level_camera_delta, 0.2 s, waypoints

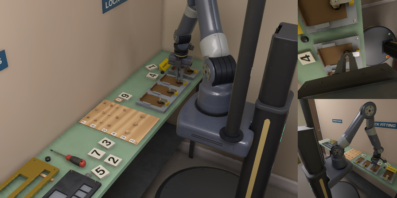R 174 963 1606, 0 100 0, 92 0 -39, 12. Base. Camera 1008, 1 57 82, 100 -2 0

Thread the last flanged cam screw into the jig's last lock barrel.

R499500500499393501500 B500500500
